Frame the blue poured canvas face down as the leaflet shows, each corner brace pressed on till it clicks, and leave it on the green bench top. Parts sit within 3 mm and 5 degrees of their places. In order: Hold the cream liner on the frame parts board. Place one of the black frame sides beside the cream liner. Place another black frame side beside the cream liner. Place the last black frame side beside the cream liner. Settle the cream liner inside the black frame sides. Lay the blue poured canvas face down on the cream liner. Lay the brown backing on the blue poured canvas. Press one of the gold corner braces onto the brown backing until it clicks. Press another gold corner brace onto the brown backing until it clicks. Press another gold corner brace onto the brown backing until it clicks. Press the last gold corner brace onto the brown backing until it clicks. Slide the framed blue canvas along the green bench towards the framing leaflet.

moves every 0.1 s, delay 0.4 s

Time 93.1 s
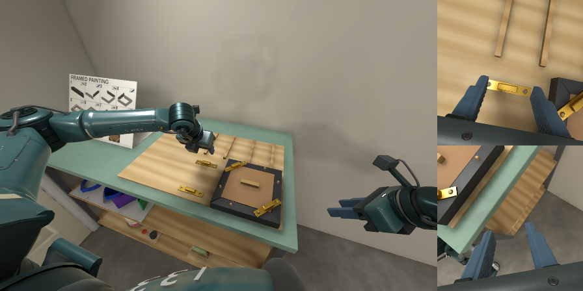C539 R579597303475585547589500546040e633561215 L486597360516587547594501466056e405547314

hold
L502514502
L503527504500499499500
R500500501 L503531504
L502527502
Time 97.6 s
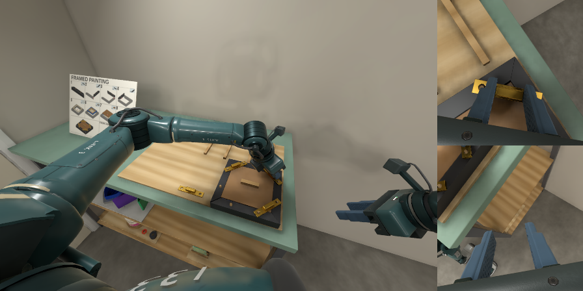C539 R584598302476585547589500546040e633558210 L548606340545586522543500410035e448553327

L500506501
L500501501499500501510
L500499501500500501505
hold
L500499500500500500500
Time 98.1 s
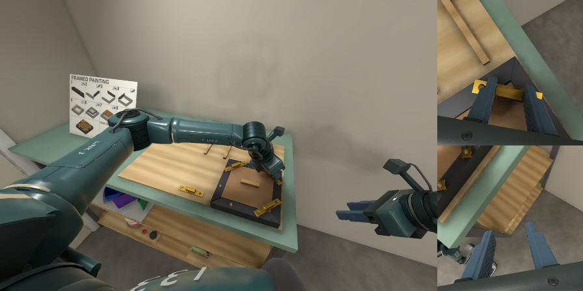C539 R585598302476585547589500546040e633558211 L548606341546586522543500410035e448554327

L500498500
L500487500
L498475500
L485469497500497501500
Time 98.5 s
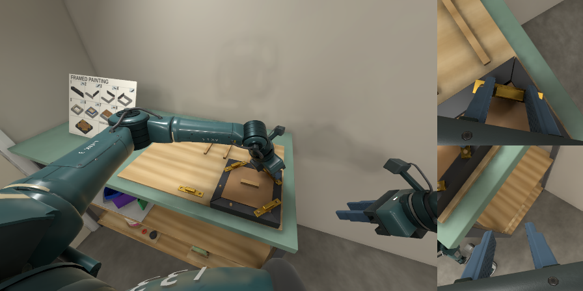C539 R584598302476585547589500546040e633558210 L548606340545587522543500410040e448553327

L471472495499494501516
L458482494498488502500
L448494493497483503500
L444499492497481504500e461491493
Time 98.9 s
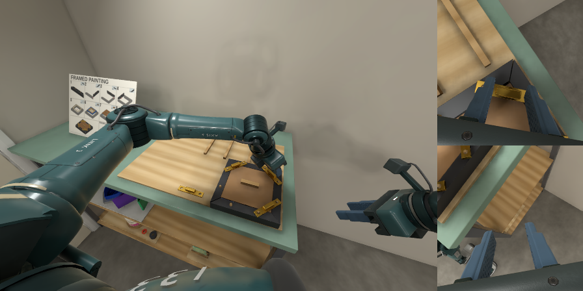C539 R584598302476585547589500546040e633558210 L548600340545586522543500410040e447550327

L444501492497480504500
L444503492497480503500
L444505492497481503500
L443507491497482503500
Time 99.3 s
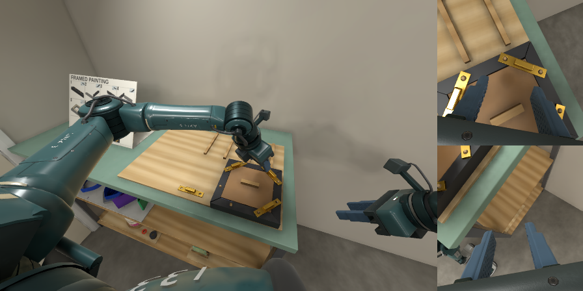C539 R584598302476585547589500546040e633558210 L531592338539588527558499418056e434546326

L444508491496482503500
L449509492496483503500
L454509492497485502500
L462507493498488502500
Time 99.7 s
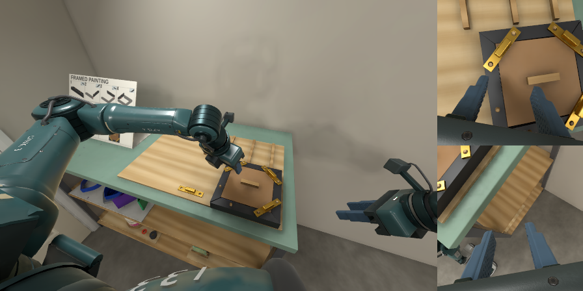C539 R584598302476585547589500546040e633558210 L507592334527590533579499438056e416544320

L471505495498491502500
L484503497499495501500
hold
hold
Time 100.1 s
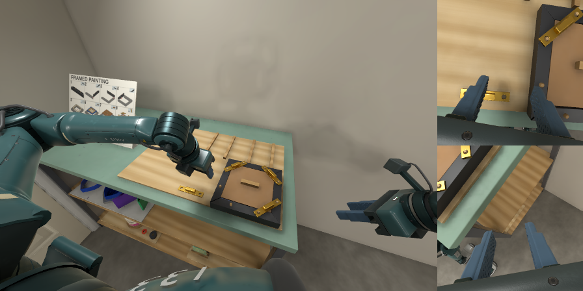C539 R584598302476585547589500546040e633558210 L485596330516593534591499459056e400545310

hold
hold
L499514501499499500500e500501500
L499527501
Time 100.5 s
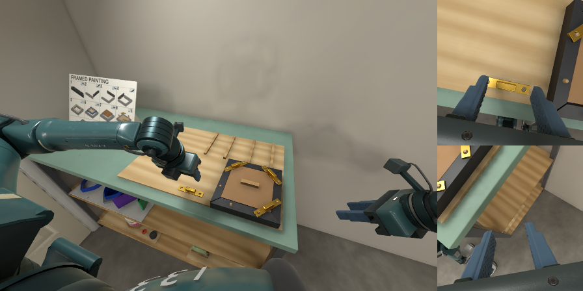C539 R584598302476585547589500546040e633558210 L477597329512593534594500467056e395545305

L500530500
L500527500
L500521500
L500515500500500500469
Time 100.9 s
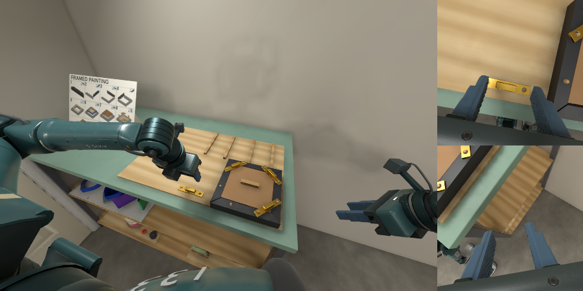C539 R584598302476585547589500546040e633558210 L477599329512593534595500468056e395546306

L500508500
L500503500
hold
hold
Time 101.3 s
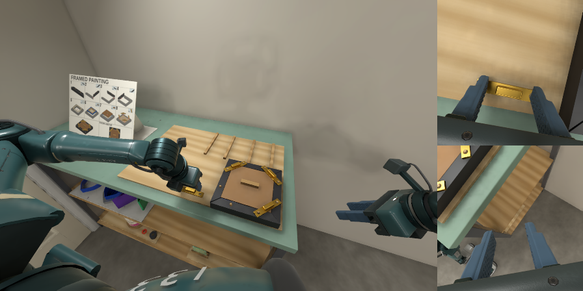C539 R584598302476585547589500546040e633558210 L477611329512594533595500468056e395550306

hold
L500499500
L500491500
L501480499
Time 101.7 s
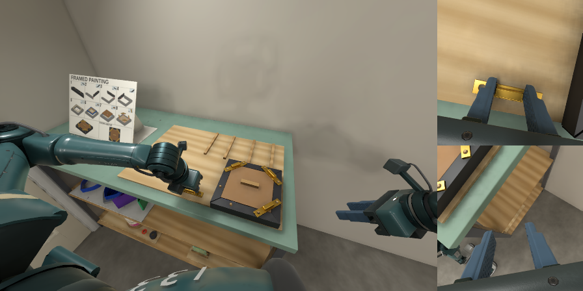C539 R584598302476585547589500546040e633558210 L477613329512593534595500468035e395551306

L504469498
L508464497500502501500
L519473492500514500500e509488509
L528486487500526500500e513491511
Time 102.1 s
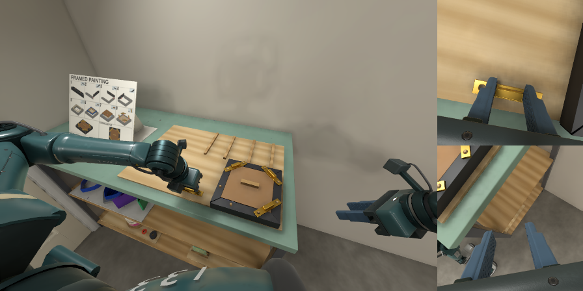C539 R584598302476585547589500546040e633558210 L477611329512594533595500468035e395550306

L531495484500532500500
L531499484500532499500
L528501486500530499500
L524501488500526499500
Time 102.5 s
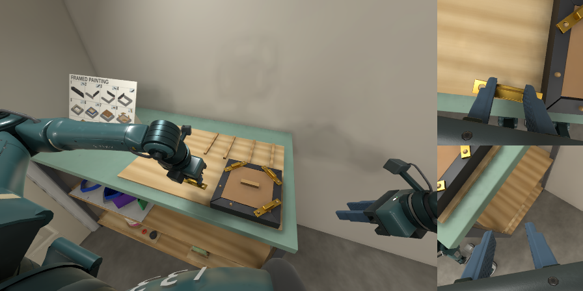C539 R584598302476585547589500546040e633558210 L483598326516593532589500455035e397546308

L518501491500520499500
L513500493500514500500
L507500496500508500500
hold
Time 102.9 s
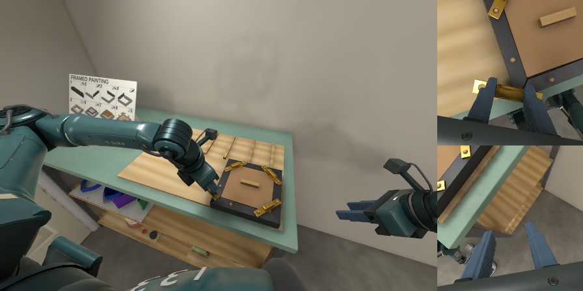C539 R584598302476585547589500546040e633558210 L495598320528594521559500420035e404545313

hold
hold
hold
L508503502
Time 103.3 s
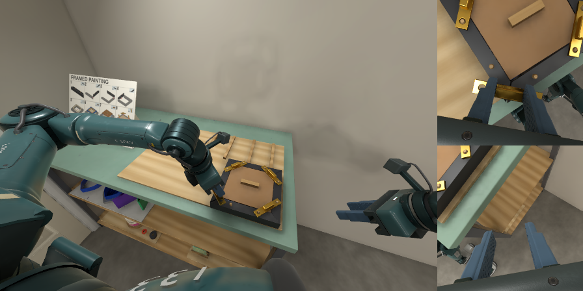C539 R584598302476585547589500546040e633558210 L500598317532594515544500410035e407546315

L516507505
L518509505500501500500e517500510
L513509504e511502506
Re500499499 L507509503e506505503
L502511501e503504501
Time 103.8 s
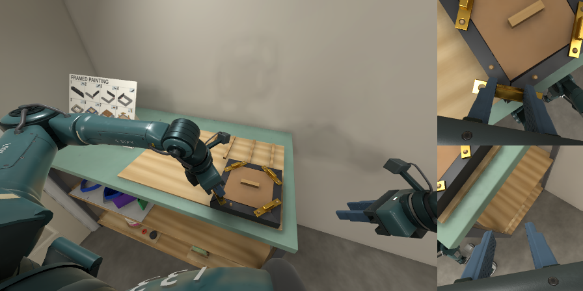C539 R584598302476585547589500546040e633558210 L501598318532594515544500410035e409546316

L501512500
L500510500
L499512500
L499511500
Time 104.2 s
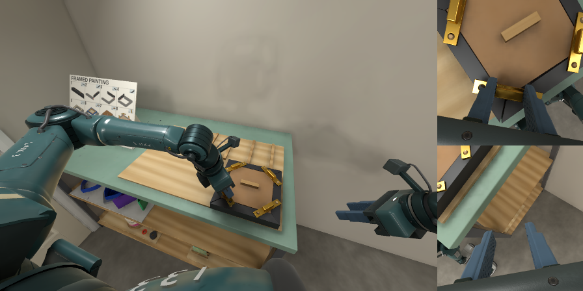C539 R585598302476585547589500546040e633558210 L507603320532594515543500410035e414548319

L499512500
hold
hold
L499505500
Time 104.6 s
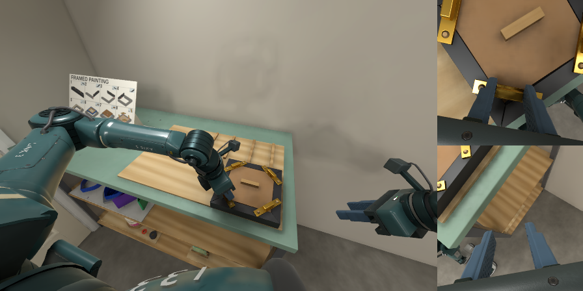C539 R584598302476585547589500546040e633558210 L507606320532593516543500410035e415549319

L499500500499500501510
L499499500499500501505
L500498500
hold
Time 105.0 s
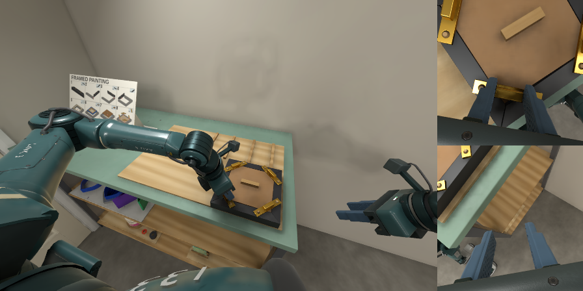C539 R584598302476585547589500546040e633558210 L507606320533593516543500410035e414549319

L500497500
L500486500
L497474501
L485470508501499499500
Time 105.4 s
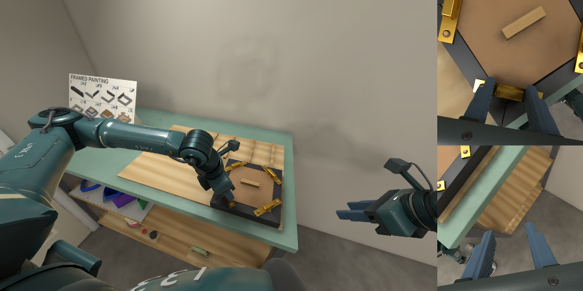C539 R584598302476585547589500546040e633558210 L507605320532593515543500410040e414549319

L470473516501497498500
L458483522502494497500
L452493526503491497520
L450498527503490496500
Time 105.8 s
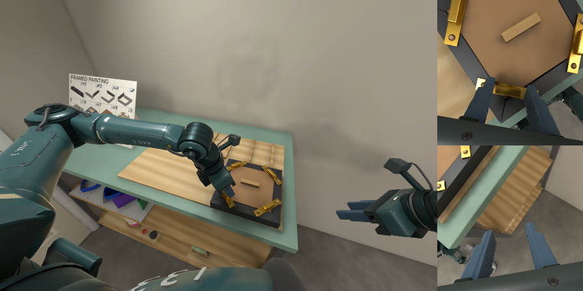C539 R584598302476585547589500546040e633558210 L507599320532593515543500410040e414546319

L449498528503490496500
L449498528503490496500
L449498528503490496500
L448500528504489496500
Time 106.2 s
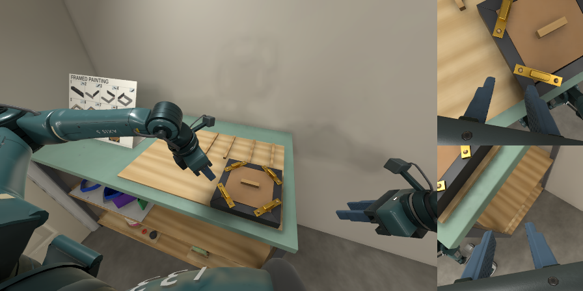C539 R584598302476585547589500546040e633558210 L490591329534592521551501414041e396544307

L449500528504490496500
L449501528503490496500
L449501528503490496500
L448502528504489497500
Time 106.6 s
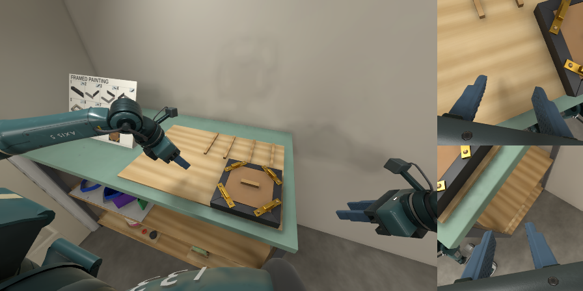C539 R584598302476585547589500546040e633558210 L470591339536589529562500421060e381544288

L448503528505489498500
Re500499500 L448505528505490498500e496502486
L448505527505490497500
L447505528505489497500
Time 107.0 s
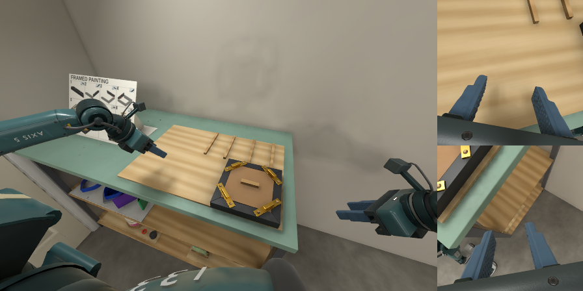C539 R584598302476585547589500546040e633558210 L445591352537584540574499433060e375543274

L448507527505489498500
L448507527505489498500
L451507526505490498500
L470504516503494499500
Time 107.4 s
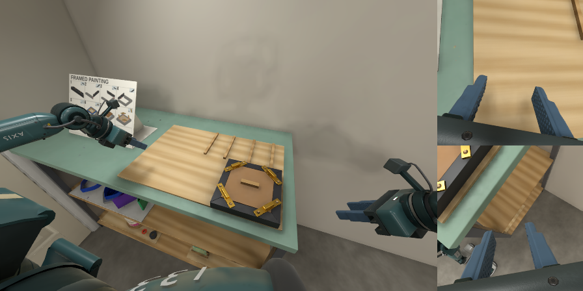C539 R584598302476585547589500546040e633558210 L425593363533580550583500444060e373543268

hold
L500500500
hold
L497501502500499500500
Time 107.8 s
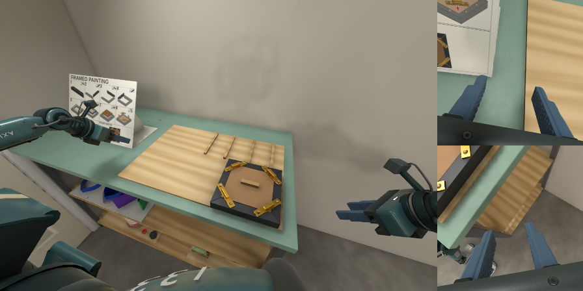C539 R584598302476585547589500546040e633558210 L400596376527574561591500459060e373543268

L478503512502496499500
L460508521504493498500
L458519521503494498500
L467527517
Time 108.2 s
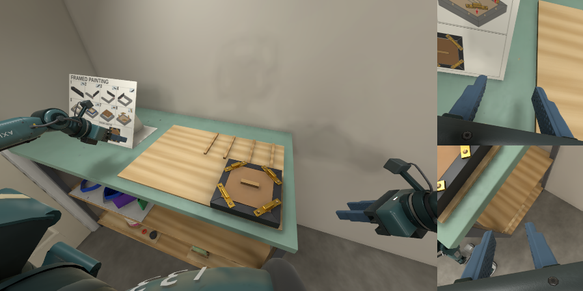C539 R584598302476585547589500546040e633558210 L397596377526574562592501461060e373543269

L482529510
L494527504500499501500
L501517505
L504505510
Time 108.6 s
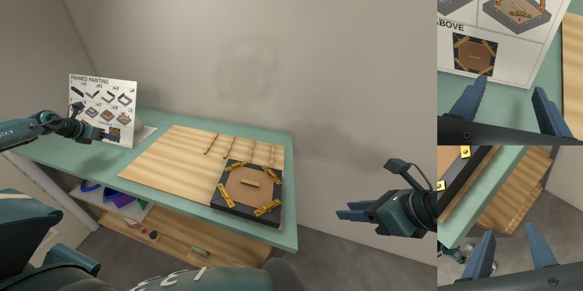C539 R584598302476585547589500546040e633558210 L384601384523571567595499467060e375544274

L505501513
L505500513
L504500513
L504500513
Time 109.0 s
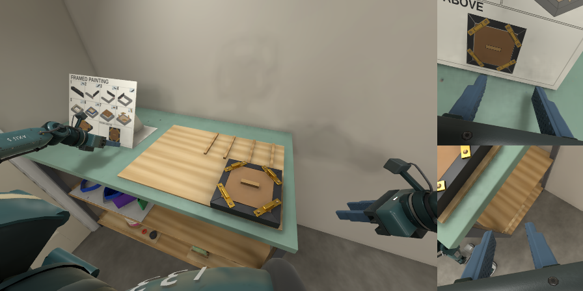C539 R584598302476585547589500546040e633558210 L379611387522571567595500468060e377546280

L505500513
L504500513e507499514
L504500513
L504499511
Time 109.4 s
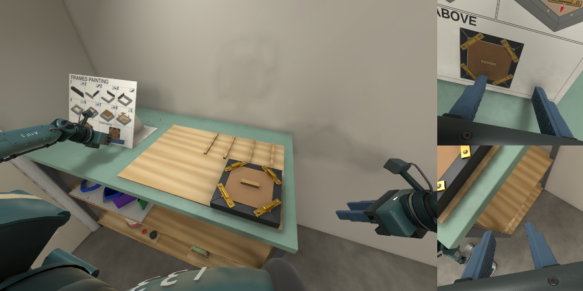C539 R584598302476585547589500546040e633558210 L381611393522571567595500468060e380547286

L500496499
L496491488
L494488483
L495488484
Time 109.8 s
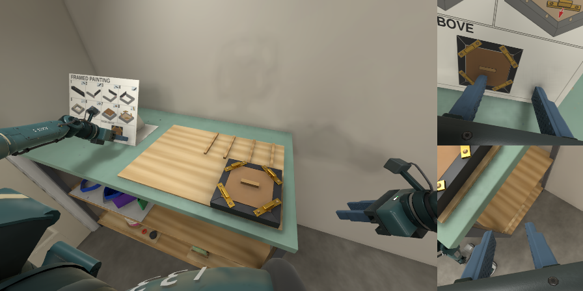C539 R584598302476585547589500546040e633558210 L383610399522571567595500468060e383547291

L494484484
L494480482
L493474478
L492471476
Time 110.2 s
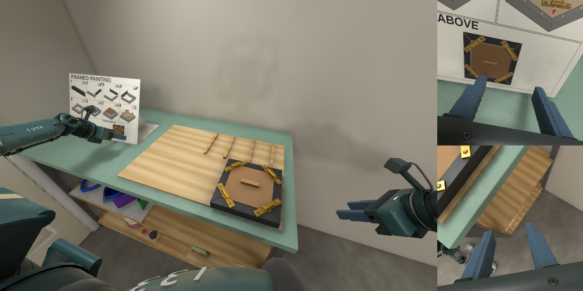C539 R584598302476585547589500546040e633558210 L382607395522571567595500469060e381546287

L493476479
L495483485
L498491493
hold
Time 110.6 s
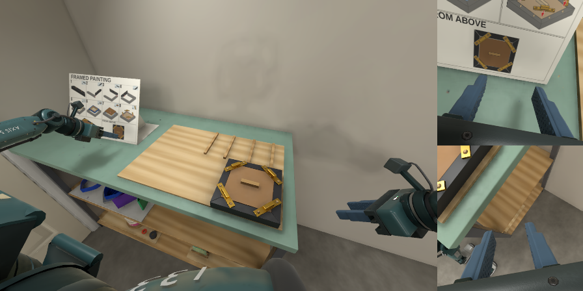C539 R584598302476585547589500546040e633558210 L380600389522571567595500469060e376545277

L500500500
hold
hold
hold
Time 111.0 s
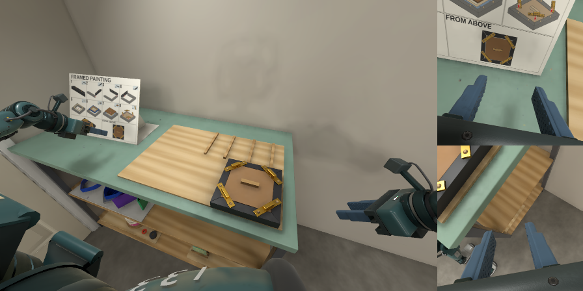C539 R584598302476585547589500546040e633558210 L377591380522571567595500469060e373545269

L513499496500500500521
L527498491499500500500
L540496486498501500500
L548495483497501501500
L551496482497500501500
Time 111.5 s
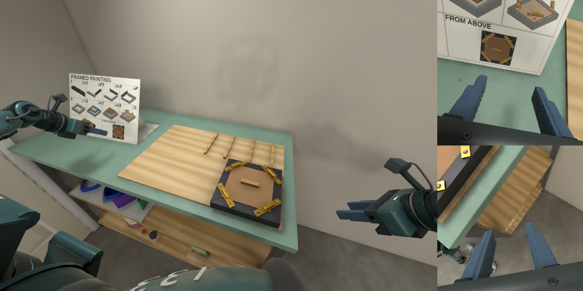C539 R584598302476585547589500546040e633558210 L377591380522571567595500469060e373545269

L553496482497500500500
L553496481497501500500
L554495481497501501500
L554496482497500501500
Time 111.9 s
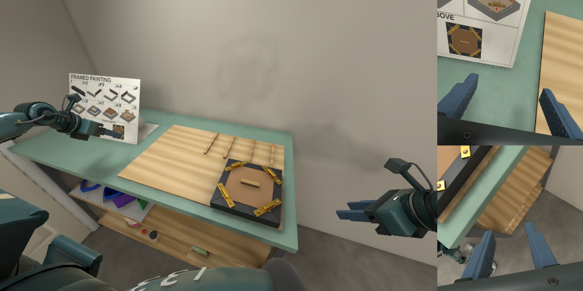C539 R584598302476585547589500546040e633558210 L396589374521573565595501468081e372544264

L554497482496500500500
L553498481496501500500
L553497481497501501500
L553498481497500501500
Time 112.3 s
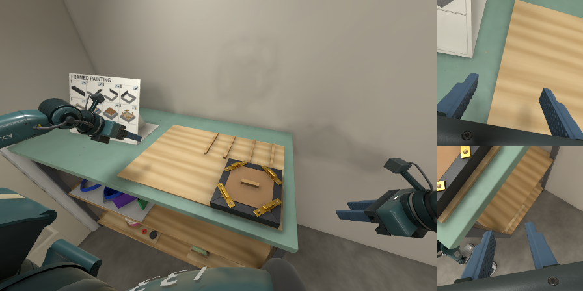C539 R584598302476585547589500546040e633558210 L419587366520576562595501468081e372542264

L553499482497500500500
Re500499500 L553501482497500500500e519499540
L553501481497501501500e525497544
L553500481497501501500e530497545
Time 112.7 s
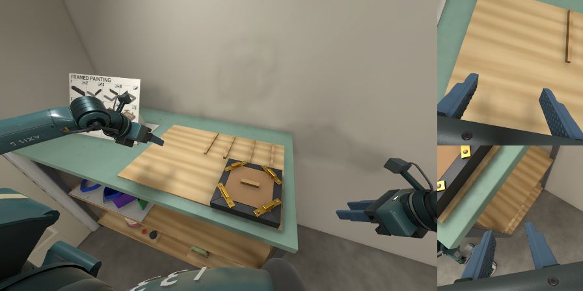C539 R584598302476585547589500546040e633558210 L442585358519579559595501468081e375543274

L553503481496500501500e536498546
L553503481496500501500
L553503481497500501500
L553503482497500501500
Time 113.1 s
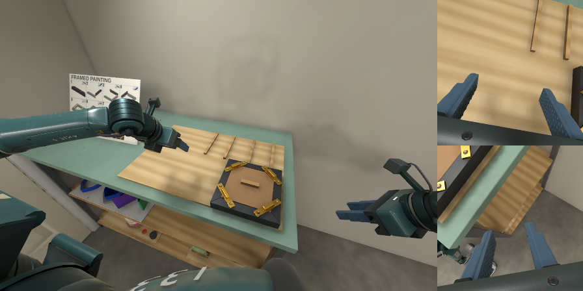C539 R584598302476585547589500546040e633558210 L465586350519581555595500467081e383543291

L552504482497501501500e554497533
L553504481497501501500
L552504482497500501500
L549503483
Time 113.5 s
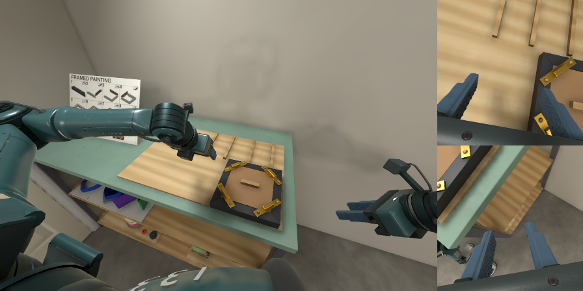C539 R584598302476585547589500546040e633558210 L486587343518584552595500468081e401543311

L545503484498501500500
L536503487498501500500
L527502490498500500500
L515501495
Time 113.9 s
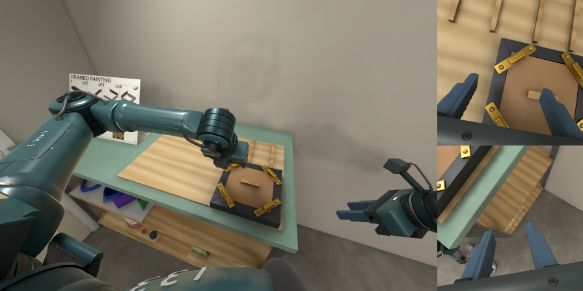C539 R584598302476585547589500546040e633558210 L512588335516586548595501468081e426542324

hold
hold
L499500500
L500502500
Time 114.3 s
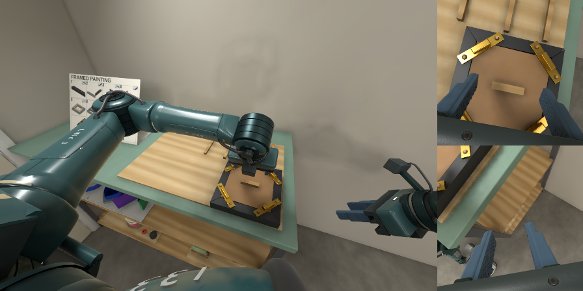C539 R584598302476585547589500546040e633558210 L526589330516588546595500467081e444543327

L499513502e497503499
L498525503500501500500
L499529503
L499527502
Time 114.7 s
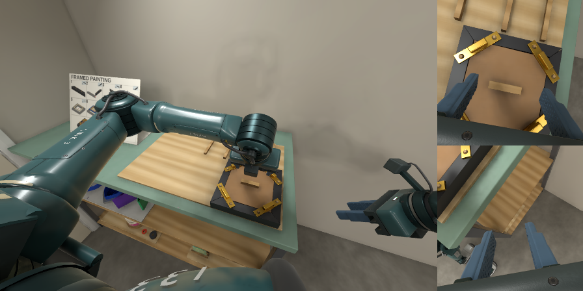C539 R584598302476585547589500546040e633558210 L526589330516588546594500467081e446543327

L499521501
L500515500
L500509500
hold
